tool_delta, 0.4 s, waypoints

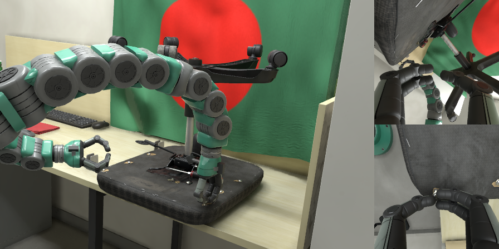R 95 514 1107, 0 100 0, 57 0 82, 0, tips 0 -10 127, 12 7 129, -12 5 130. L -222 439 1271, 98 -1 22, -16 -70 70, 11, tips 0 15 130, 12 -13 131, -12 -14 131. Camera 591, 2 25 97, 100 -7 0

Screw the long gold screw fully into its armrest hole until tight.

R501495503500500609500t500501500i500498501m500500500 L500500500500500500499t500500500i500500500m500500500
